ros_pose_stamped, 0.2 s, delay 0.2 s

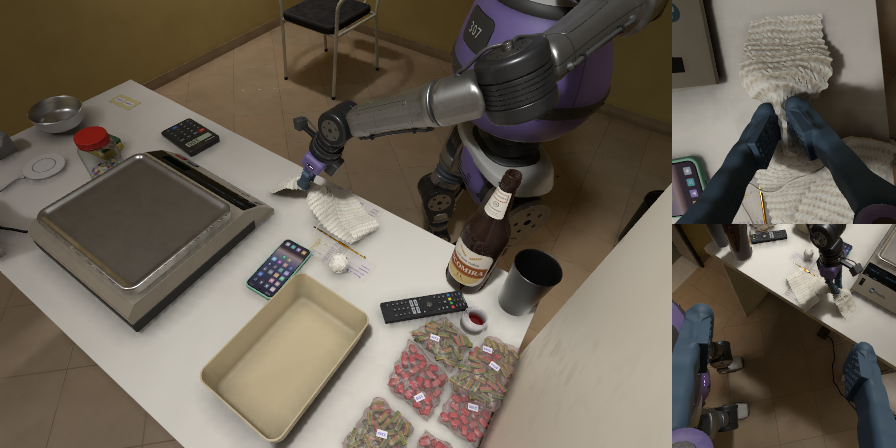R 356 -74 1249, 15 74 -66, 92 -35 -18, 100. L 597 200 835, 32 -26 -91, -65 -76 -1, 4. Camera 662 895 1483, -13 -64 -75, -99 17 3
right_pose: {position: {x: 0.3556, y: -0.0736, z: 1.2487}, orientation: {x: -0.769, y: -0.489, z: -0.286, w: 0.296}}
right_gripper: {position: 0.1000}
left_pose: {position: {x: 0.5968, y: 0.2002, z: 0.8350}, orientation: {x: 0.916, y: -0.341, z: 0.198, w: 0.069}}
left_gripper: {position: 0.0043}

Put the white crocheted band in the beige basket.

right_pose: {position: {x: 0.3554, y: -0.0738, z: 1.2487}, orientation: {x: -0.769, y: -0.489, z: -0.286, w: 0.296}}
left_pose: {position: {x: 0.5875, y: 0.2128, z: 0.9351}, orientation: {x: 0.921, y: -0.320, z: 0.209, w: 0.073}}
left_gripper: {position: 0.0000}
